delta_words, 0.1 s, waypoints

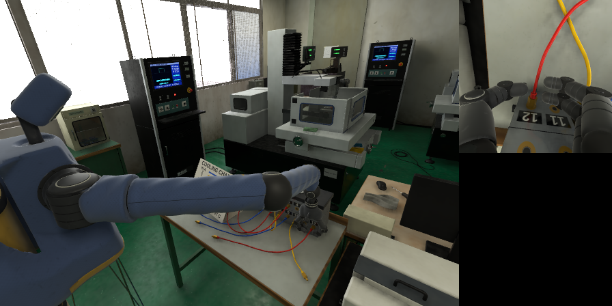R 364 876 908, 5 100 4, -81 2 58, 25, tips 0 -25 158, 15 23 160, -15 23 160. Base. Camera 1787, -3 40 92, 100 7 0

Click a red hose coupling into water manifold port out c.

R left 9 up 6 near 11 tipaway 0 open 1t500500500i500500500m500500500 B500500501
